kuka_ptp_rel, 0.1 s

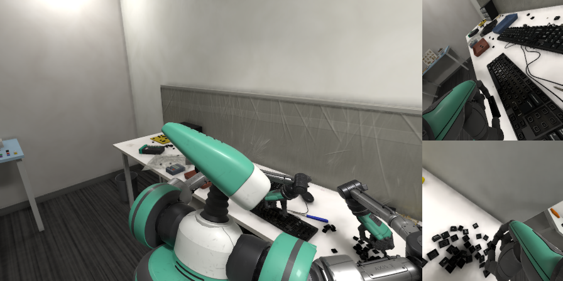R joints 129 56 -112 95 76 -111 136, 554 -377 83, 1 1 -100, -22 -98 -1, 3, tips 18 33 106, 18 59 108, 6 44 64, -10 42 58, -22 41 52. L joints 120 -1 -101 74 85 -115 147, 549 -20 80, 1 0 -100, -21 -98 0, 27, tips 17 -18 107, 16 -77 107, 6 -45 65, -10 -42 57, -21 -41 52. Torso joints 107. Base. Camera -271 -278 702, 76 56 -33, 59 -81 -1

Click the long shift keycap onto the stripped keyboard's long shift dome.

R: PTP_REL {A1 0.02, A2 0.00, A3 0.01, A4 0.05, A5 0.01, A6 -0.04, A7 0.04}
R: GRIP(0.2)
L: PTP_REL {A1 0.01, A2 0.06, A3 0.02, A4 0.09, A5 0.01, A6 0.00, A7 0.04}
L: GRIP(12.6)
SET_base({forward -0.5, left -1.5, turn_left 0.07})
